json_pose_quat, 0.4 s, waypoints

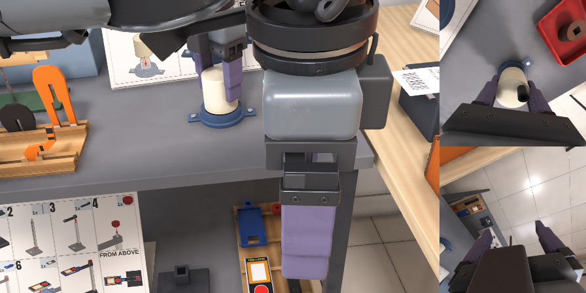R 518 -129 179, 0 0 -100, 0 -100 0, 94. L 400 267 60, 0 0 -100, 75 -66 0, 57. Base. Camera 503 -359 409, -14 79 -60, 99 12 -8
{"right": {"position": [0.518, -0.129, 0.179], "rotation": [0.000, 1.000, 0.000, 0.000], "gripper": 0.094}, "left": {"position": [0.400, 0.267, 0.060], "rotation": [0.000, 0.912, 0.411, 0.000], "gripper": 0.057}, "base": [0.000, 0.000, 0.000]}

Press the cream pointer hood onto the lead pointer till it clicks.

{"right": {"position": [0.519, -0.129, 0.179]}, "left": {"position": [0.400, 0.267, 0.052], "gripper": 0.047}}
